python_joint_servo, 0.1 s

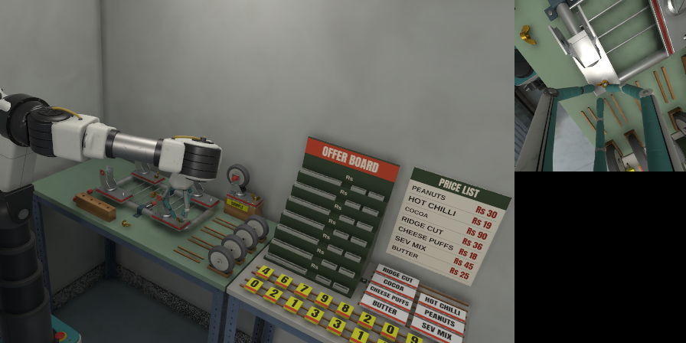R joints 90 70 -110 108 -98 65 -82, 446 -313 82, 8 5 -100, 51 -86 0, 24, tips 0 -19 200, 16 9 199, -16 9 200. Torso joints 421. Base. Camera -636 -1120 981, 81 39 -45, 49 -86 13
arm.servo_j([1.576, 1.228, -1.927, 1.879, -1.710, 1.137, -1.424])
arm.gripper.move(0.024)
arm.move_thumb(0.000, -0.019, 0.200)
arm.move_index(0.016, 0.009, 0.199)
arm.move_middle(-0.016, 0.009, 0.200)
torso.move(0.421)
base.move(0.000, 0.000, 0.000)

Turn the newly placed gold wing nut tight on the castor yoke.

arm.servo_j([1.578, 1.162, -1.919, 1.806, -1.665, 1.199, -1.950])
arm.gripper.move(0.025)
arm.move_thumb(0.000, -0.018, 0.200)
